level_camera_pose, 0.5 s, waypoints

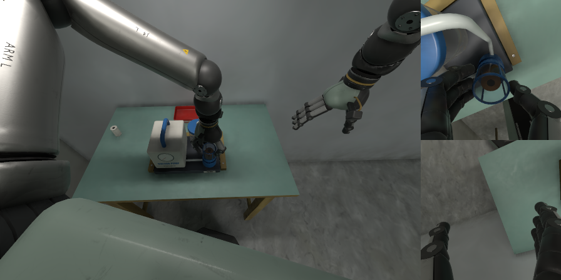R 349 358 330, 0 100 0, -97 0 25, 126, tips 0 -75 145, 23 74 147, 0 74 147, -23 74 147. L -5 496 330, 0 100 0, 85 0 -53, 52, tips 0 36 145, 23 -33 147, 0 -34 147, -23 -32 147. Base. Camera 617, 0 80 60, 100 0 0
R587590332500600500403500525126t500500500i500500500m500500500r500500500 L499624332500600500585500447052t500500500i500500500m500500500r500500500 B500500500

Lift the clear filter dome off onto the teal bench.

L499624333501600500587499450052i500509500m500501500r500510500 B499500500
